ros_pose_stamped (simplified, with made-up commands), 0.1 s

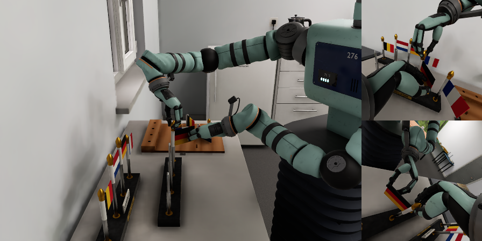R 505 -232 202, -1 -1 -100, -23 97 -1, 7, tips 9 26 104, 21 46 105, 6 46 105. L 432 -232 152, 17 -83 -53, -98 -20 0, 13, tips 13 -27 104, 18 -52 105, 4 -52 105. Base. Camera 841 601 589, -37 -85 -38, -92 40 -1
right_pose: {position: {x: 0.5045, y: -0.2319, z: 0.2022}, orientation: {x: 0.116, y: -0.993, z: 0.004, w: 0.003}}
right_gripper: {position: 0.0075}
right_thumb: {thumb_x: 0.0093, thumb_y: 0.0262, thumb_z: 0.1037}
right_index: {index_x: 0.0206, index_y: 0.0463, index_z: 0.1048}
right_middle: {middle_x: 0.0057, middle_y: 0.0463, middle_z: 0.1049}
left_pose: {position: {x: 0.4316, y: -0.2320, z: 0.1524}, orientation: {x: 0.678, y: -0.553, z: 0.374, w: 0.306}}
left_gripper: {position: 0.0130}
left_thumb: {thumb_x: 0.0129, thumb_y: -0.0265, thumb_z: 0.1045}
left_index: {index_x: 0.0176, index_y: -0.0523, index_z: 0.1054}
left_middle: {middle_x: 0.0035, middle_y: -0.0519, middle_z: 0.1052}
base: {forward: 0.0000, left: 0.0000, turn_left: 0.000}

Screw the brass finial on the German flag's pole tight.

right_pose: {position: {x: 0.5034, y: -0.2312, z: 0.2005}, orientation: {x: -0.032, y: -0.999, z: 0.001, w: 0.000}}
right_gripper: {position: 0.0000}
right_thumb: {thumb_x: 0.0159, thumb_y: 0.0519, thumb_z: 0.0932}
right_index: {index_x: 0.0177, index_y: 0.0359, index_z: 0.1004}
right_middle: {middle_x: 0.0044, middle_y: 0.0340, middle_z: 0.0988}
left_pose: {position: {x: 0.4311, y: -0.2323, z: 0.1526}, orientation: {x: 0.678, y: -0.553, z: 0.375, w: 0.306}}
left_gripper: {position: 0.0132}
left_thumb: {thumb_x: 0.0128, thumb_y: -0.0269, thumb_z: 0.1046}
left_index: {index_x: 0.0177, index_y: -0.0518, index_z: 0.1056}
left_middle: {middle_x: 0.0035, middle_y: -0.0521, middle_z: 0.1053}
